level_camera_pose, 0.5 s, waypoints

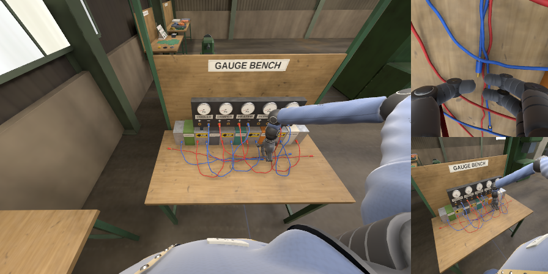R 447 853 587, 16 99 -5, 2 4 100, 13, tips 0 -18 158, 15 17 160, -15 17 160. Base. Camera 891, 0 73 68, 100 1 0
R612713397516599495502504600013t500500500i500500500m500500500 B500500500

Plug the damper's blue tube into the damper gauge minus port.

R612719392516599496502504600013m500501500
